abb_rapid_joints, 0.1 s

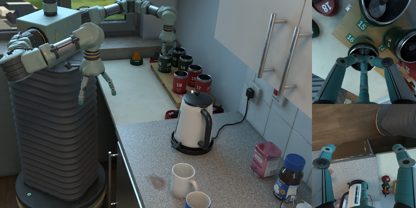R joints 107 55 -83 108 -125 135 95, 438 -299 1124, 0 0 -100, 0 100 0, 142, tips 0 -82 147, 71 41 147, -71 41 147. L joints 106 76 -105 94 -121 109 10, 433 506 993, 0 0 -100, 89 45 0, 1, tips 0 8 144, 8 -3 144, -8 -5 145. Torso joints 381. Base. Camera 1125 -1365 1827, -31 80 -51, 91 40 6
T_ROB_R: MoveAbsJ [106.7,55.5,-82.9,108.0,-124.7,135.3,94.9], vmax, fine, tool0;
T_ROB_R: g_MoveTo 142.1;
T_ROB_R: Set_thumb [0.0,-81.8,146.7];
T_ROB_R: Set_index [70.7,40.8,146.7];
T_ROB_R: Set_middle [-70.7,40.8,146.7];
T_ROB_L: MoveAbsJ [105.9,75.8,-105.3,94.5,-121.4,108.8,9.8], vmax, fine, tool0;
T_ROB_L: g_MoveTo 1.4;
T_ROB_L: Set_thumb [0.0,8.4,144.4];
T_ROB_L: Set_index [7.7,-3.4,144.4];
T_ROB_L: Set_middle [-8.1,-4.5,144.7];
Set_torso [380.9];
Set_base [0.0,0.0,0.0];

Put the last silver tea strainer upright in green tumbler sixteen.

T_ROB_R: MoveAbsJ [106.7,55.4,-83.0,108.0,-124.7,135.3,94.9], vmax, fine, tool0;
T_ROB_L: MoveAbsJ [103.6,76.0,-102.6,94.4,-122.5,109.8,32.2], vmax, fine, tool0;
T_ROB_L: g_MoveTo 0.0;
T_ROB_L: Set_thumb [0.0,5.8,143.4];
T_ROB_L: Set_index [3.2,-1.9,142.4];
T_ROB_L: Set_middle [-3.6,-2.2,142.7];
Set_base [0.0,-0.1,0.0];
